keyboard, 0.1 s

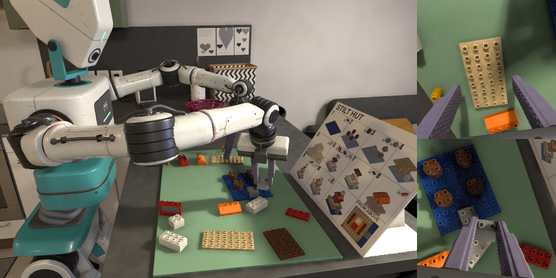R 157 433 751, 12 93 35, 95 -1 -31, 30. L 66 466 1040, -21 98 2, -9 0 -100, 79. Base. Camera 1415, -1 37 93, 100 2 0

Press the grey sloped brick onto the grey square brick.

R> a7 f3 w8 q7 x29
